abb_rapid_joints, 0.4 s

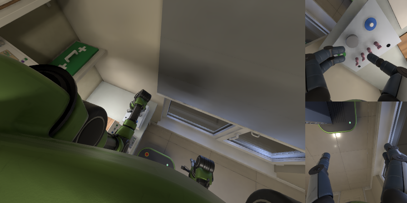R joints -1 -38 112 0 -108 1, 152 -220 119, 11 0 -99, 99 0 11, 126, tips 0 -75 146, 12 74 147, -12 74 147. L joints 4 -5 93 -34 -109 -59, 384 302 145, 3 1 -100, -64 77 -1, 47, tips 0 33 129, 12 -31 131, -12 -31 131. Torso joints 833. Base. Head 25 62. Camera 89 27 1040, 43 20 -88, 42 -91 0
T_ROB_R: MoveAbsJ [-0.8,-38.0,112.4,0.3,-108.2,0.6], vmax, fine, tool0;
T_ROB_R: g_MoveTo 126.1;
T_ROB_R: Set_thumb [0.0,-74.9,145.6];
T_ROB_R: Set_index [11.5,73.7,146.7];
T_ROB_R: Set_middle [-11.5,73.7,146.7];
T_ROB_L: MoveAbsJ [4.0,-5.2,93.1,-34.1,-109.2,-58.7], vmax, fine, tool0;
T_ROB_L: g_MoveTo 47.0;
T_ROB_L: Set_thumb [0.0,32.6,129.1];
T_ROB_L: Set_index [11.5,-31.5,130.8];
T_ROB_L: Set_middle [-11.5,-31.5,130.7];
Set_torso [833.5];
Set_base [0.0,0.0,0.0];
Set_head [25.0,62.0];

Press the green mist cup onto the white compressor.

T_ROB_R: Set_index [11.5,73.6,146.8];
T_ROB_R: Set_middle [-11.5,73.6,146.8];
T_ROB_L: MoveAbsJ [22.6,0.0,90.6,-39.7,-103.0,-76.0], vmax, fine, tool0;
T_ROB_L: g_MoveTo 47.3;
T_ROB_L: Set_thumb [0.0,32.8,129.1];
T_ROB_L: Set_index [11.5,-31.7,130.8];
T_ROB_L: Set_middle [-11.5,-31.7,130.7];
Set_base [0.0,0.1,0.0];
